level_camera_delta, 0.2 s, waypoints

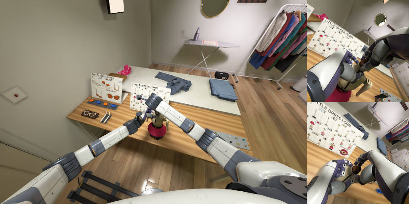R 33 564 463, 0 100 0, 42 0 91, 30, tips 16 25 124, 25 68 125, 7 70 126, -10 43 56, -22 42 52. L 25 592 462, 91 35 21, 23 0 -97, 19, tips 15 -24 124, 15 -70 125, 6 -45 63, -10 -43 56, -22 -42 51. Base. Head -8 46. Camera 894, 0 72 70, 100 0 0

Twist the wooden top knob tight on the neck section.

R500500500500500500502t499499500i500502500m499500500r500499505l501499505 L500500500500500500485t502468488i505532488m500501500r500500500l501501501 B500500500
